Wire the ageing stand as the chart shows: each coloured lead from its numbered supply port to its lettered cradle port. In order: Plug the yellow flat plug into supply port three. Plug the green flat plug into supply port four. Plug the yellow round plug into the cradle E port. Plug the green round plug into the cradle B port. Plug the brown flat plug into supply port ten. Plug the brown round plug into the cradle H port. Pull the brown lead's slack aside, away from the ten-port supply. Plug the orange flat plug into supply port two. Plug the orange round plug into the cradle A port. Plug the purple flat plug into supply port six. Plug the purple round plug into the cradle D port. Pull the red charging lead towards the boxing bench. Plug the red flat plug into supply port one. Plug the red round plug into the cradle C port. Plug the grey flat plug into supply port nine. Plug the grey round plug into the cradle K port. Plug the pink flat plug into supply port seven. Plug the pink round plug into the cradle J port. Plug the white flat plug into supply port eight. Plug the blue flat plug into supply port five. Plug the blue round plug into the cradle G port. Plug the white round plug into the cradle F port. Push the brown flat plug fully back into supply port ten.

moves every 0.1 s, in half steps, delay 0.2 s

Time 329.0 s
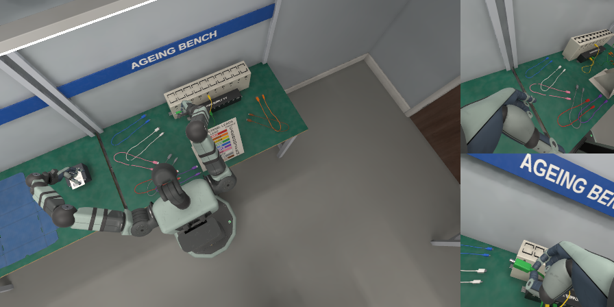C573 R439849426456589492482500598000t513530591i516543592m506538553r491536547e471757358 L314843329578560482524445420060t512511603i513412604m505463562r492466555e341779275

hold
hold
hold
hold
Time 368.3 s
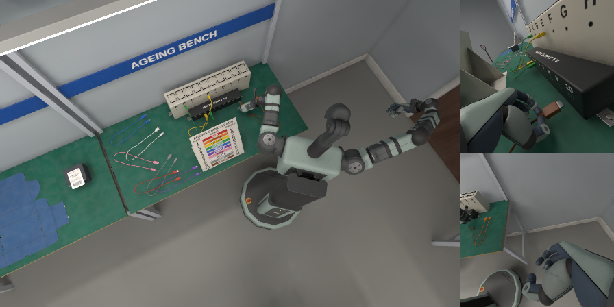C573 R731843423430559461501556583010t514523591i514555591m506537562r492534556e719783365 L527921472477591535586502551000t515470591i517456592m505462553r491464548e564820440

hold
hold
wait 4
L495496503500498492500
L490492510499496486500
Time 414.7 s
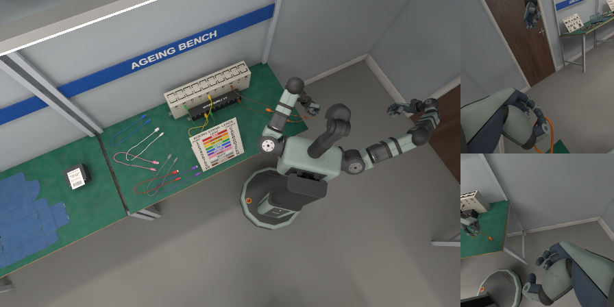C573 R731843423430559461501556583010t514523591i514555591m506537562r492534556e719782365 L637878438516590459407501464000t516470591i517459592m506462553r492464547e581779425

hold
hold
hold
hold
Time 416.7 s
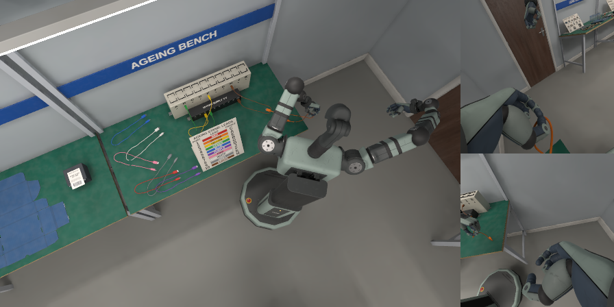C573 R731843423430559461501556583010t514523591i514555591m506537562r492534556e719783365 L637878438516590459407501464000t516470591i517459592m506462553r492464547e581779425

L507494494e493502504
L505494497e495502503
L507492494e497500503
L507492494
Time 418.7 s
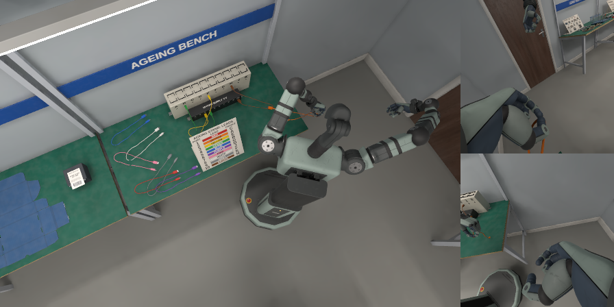C573 R731843423430559461501556583010t514523591i514555591m506537562r492534556e719783365 L643874436517590459407501464000t514470591i516460592m506462553r492464547e581777424

hold
hold
L499498496
hold
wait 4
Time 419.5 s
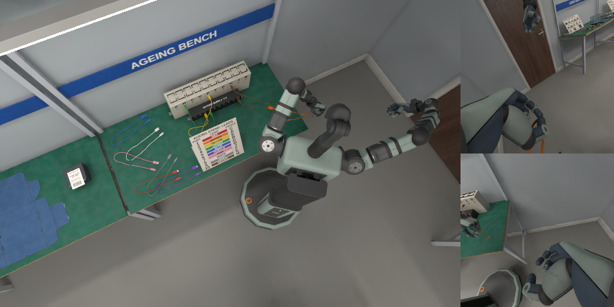C573 R731843423430559461501556583010t514523591i514555591m506537562r492534556e719782365 L644874436517590459407501464000t514470591i516460592m506462553r492464547e582777424

hold
hold
hold
Lt502488493
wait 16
L486504501
L472512504500502500500
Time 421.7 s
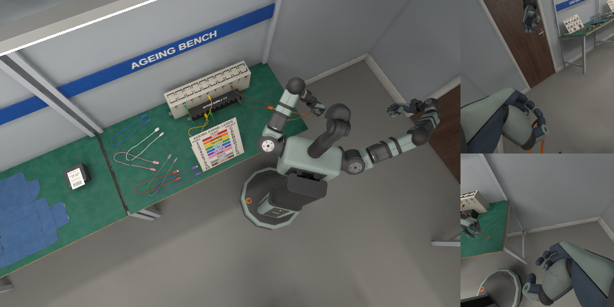C573 R731843423430559461501556583010t514523591i514555591m506537562r492534556e719782365 L644874436517590459407501464000t514470591i516460592m506462553r492464547e582777424

L461518507500506500500
L451520511500508500500t501491496i502507495
L449520511500512500500t501494497i501505496
L449520511500516500500
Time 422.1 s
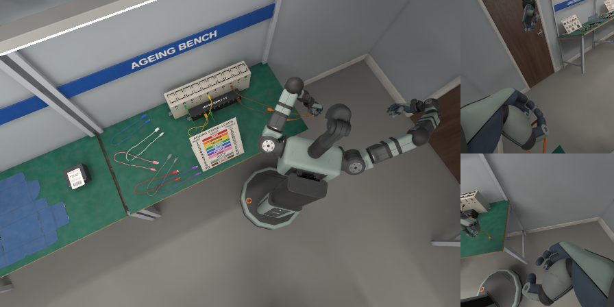C573 R731843422430559461501555583010t514523591i514555591m506537562r492534556e719782365 L639877437516590459406501466000t514470591i516460591m506462553r492464547e579778426

L449520511500518500500m500500501
L449520511500518500500
L449518511500518500500
L449516511500518500500
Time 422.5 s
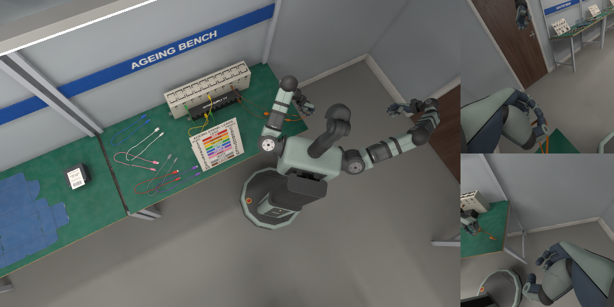C573 R731843423430559461501556583010t514523591i514555591m506537562r492534556e719782365 L626882440510590457402500478000t515470591i517460591m506462553r492464547e573784431

L447514512500518500500
L447512512500516500500
L447510512500512500500
L446508514500508500500
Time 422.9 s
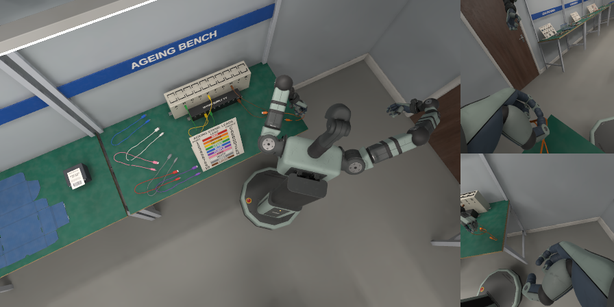C573 R731843423430559461501556583010t514523591i514555591m506537562r492534556e719782365 L615886443504590456400500492000t515470591i517460591m506462553r492464547e568789434

L446502516500506500500
L446496516500506500500
L450484515500508500500
L453476517500512500500
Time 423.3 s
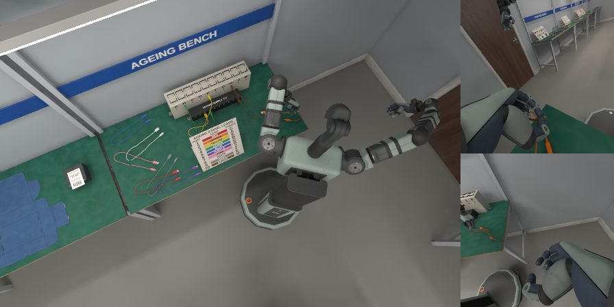C573 R731843423430559461501556583010t514523591i514555591m506537562r492534556e719783365 L603887447501590456400500498000t515470591i517460591m506462553r492464547e562790436

L458468516500516500500
L460462513500518500500
L466458512500518500500
L468456511500518500500
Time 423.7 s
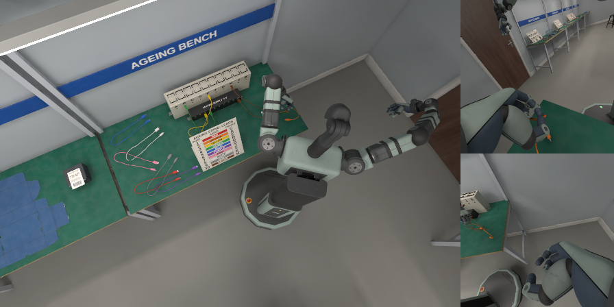C573 R731843423430559461501556583010t514523591i514555591m506537562r492534556e719783365 L593882450496590456400500508000t515470591i517460591m506462553r492464547e556788436

L470454511500518500500
L474452510500518500500
L476450510500516500500
L476450510500514500500
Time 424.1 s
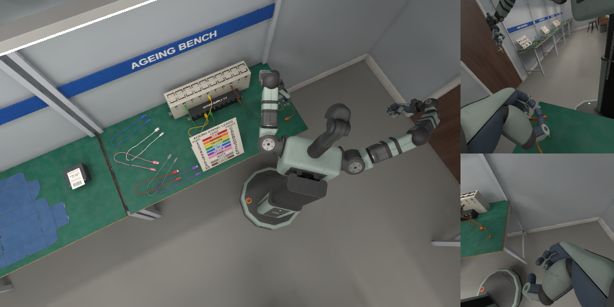C573 R731843423430559461501556583010t514523591i514555591m506537562r492534556e719783365 L586872453490590457402500522000t515470591i517460591m506462553r492464547e552786435

L477452509500510500500
L481456506500506500500
L486464503
L490472502
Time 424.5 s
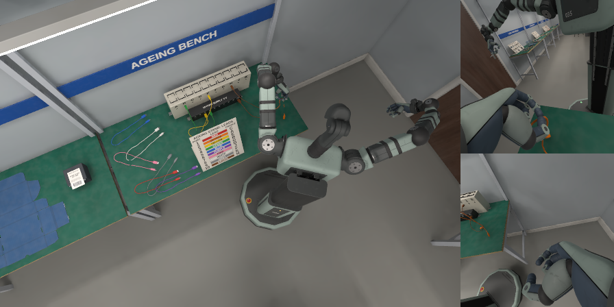C573 R731843423430559461501556583010t514523591i514555591m506537562r492534556e719783365 L582862456487590458405500530000t515470591i517460591m506462553r492464547e548784434

L494486499
hold
L497500497
hold
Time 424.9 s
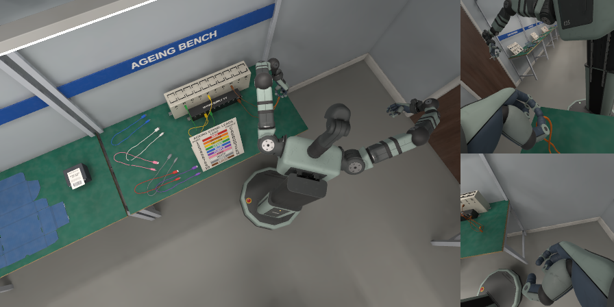C573 R731843423430559461501556583010t514523591i514555591m506537562r492534556e720783365 L580856457486590458405500531000t515470591i517460591m506462553r492464547e545782433

hold
hold
hold
hold
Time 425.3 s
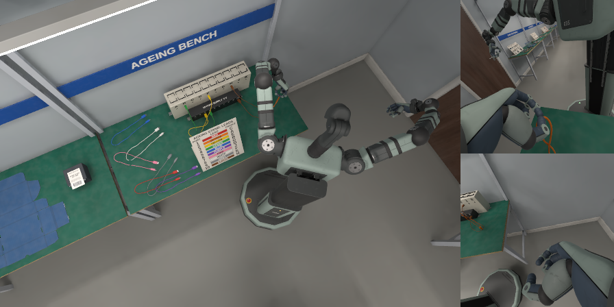C573 R731843423430559461501556583010t514523591i514555591m506537562r492534556e720783365 L580857457486590458405500531000t515470591i517460591m506462553r492464547e545782433

hold
hold
hold
hold
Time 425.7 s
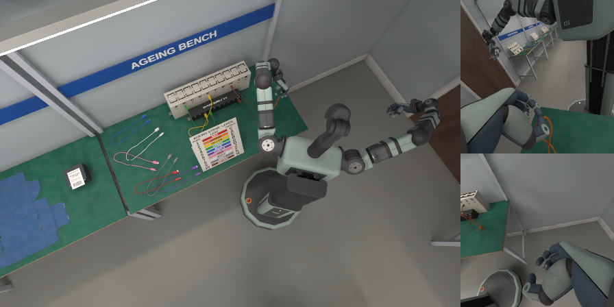C573 R731843423430559461501556583010t514523591i514555591m506537562r492534556e720783365 L580857457486590458405500531000t515470591i517460591m506462553r492464547e545782433

hold
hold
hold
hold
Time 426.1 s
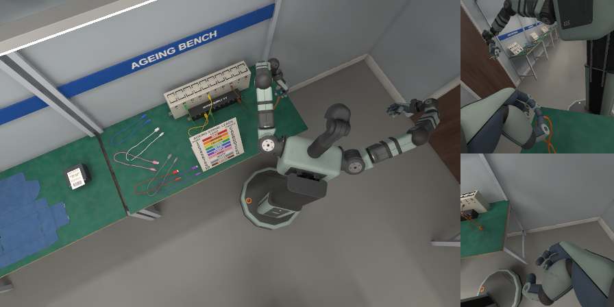C573 R731843423430559461501556583010t514523591i514555591m506537562r492534556e719783365 L580857457486590458405500531000t515470591i517460591m506462553r492464547e545782433

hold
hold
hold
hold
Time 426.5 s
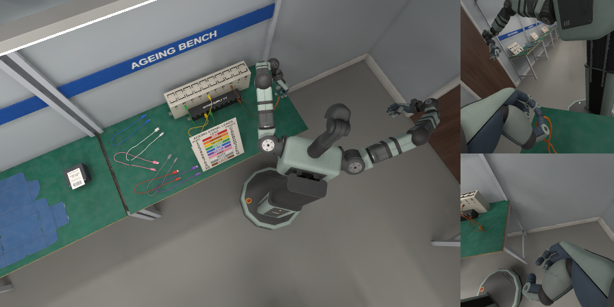C573 R731843423430559461501556583010t514523591i514555591m506537562r492534556e719783365 L580857457486590458405500531000t515470591i517460591m506462553r492464547e545782433

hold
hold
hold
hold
